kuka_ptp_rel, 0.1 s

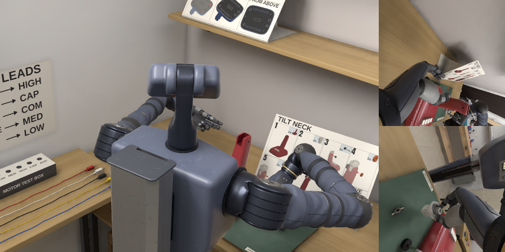R joints 65 31 -74 84 -67 99 39, 443 -90 108, -4 46 -89, -100 -8 0, 7, tips 15 31 124, 16 62 125, 7 44 64, -9 41 57, -21 40 52. L joints 61 32 -31 38 107 -84 45, 678 244 224, -19 -98 1, -69 14 71, 42, tips 15 -18 124, 23 -75 125, 6 -75 125, -10 -40 66, -22 -39 60. Torso joints 653. Base. Camera -828 -550 1110, 75 46 -47, 54 -84 5

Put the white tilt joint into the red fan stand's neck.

R: PTP_REL {A1 0.09, A2 0.03, A3 0.06, A4 0.20, A5 0.11, A6 0.03, A7 0.22}
R: GRIP(0.0)
R: SET_thumb({thumb_x -0.2, thumb_y -2.4, thumb_z 1.7})
R: SET_index({index_x -0.4, index_y 3.3, index_z 1.0})
R: SET_ring({ring_x -0.9, ring_y 0.7, ring_z -0.7})
L: GRIP(42.1)
